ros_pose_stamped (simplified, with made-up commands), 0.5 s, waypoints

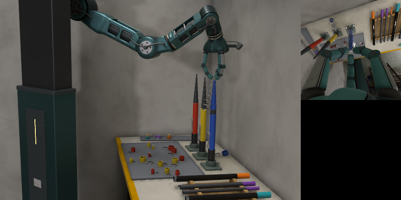R 310 -516 384, 0 0 -100, -100 -3 0, 14, tips 0 -16 152, 13 8 152, -13 7 152. Base. Camera -1062 -1232 548, 79 59 -17, 61 -80 1
pose: {position: {x: 0.3099, y: -0.5159, z: 0.3838}, orientation: {x: 0.716, y: -0.698, z: 0.001, w: 0.002}}
gripper: {position: 0.0137}
thumb: {thumb_x: 0.0000, thumb_y: -0.0155, thumb_z: 0.1520}
index: {index_x: 0.0132, index_y: 0.0076, index_z: 0.1516}
middle: {middle_x: -0.0127, middle_y: 0.0073, middle_z: 0.1517}
base: {forward: 0.0000, left: 0.0000, turn_left: 0.000}

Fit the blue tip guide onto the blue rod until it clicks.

pose: {position: {x: 0.3096, y: -0.5157, z: 0.3875}, orientation: {x: 0.716, y: -0.698, z: 0.000, w: 0.002}}
gripper: {position: 0.0000}
thumb: {thumb_x: 0.0000, thumb_y: -0.0063, thumb_z: 0.1530}
index: {index_x: 0.0066, index_y: 0.0037, index_z: 0.1527}
middle: {middle_x: -0.0058, middle_y: 0.0032, middle_z: 0.1528}
base: {forward: 0.0001, left: 0.0000, turn_left: -0.001}
